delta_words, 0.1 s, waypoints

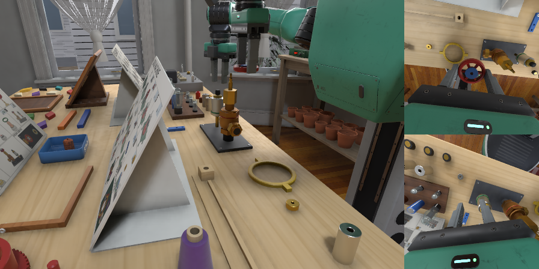R 60 175 900, 1 100 0, 67 0 -74, 36. L 105 90 622, 1 100 -1, -20 1 98, 59. Base. Camera 344, 0 40 92, 100 0 0

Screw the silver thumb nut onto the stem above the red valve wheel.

R right 7 down 45 away 37 ccw 47 L left 12 down 7 away 59 tipleft 1 close 10 B500500500
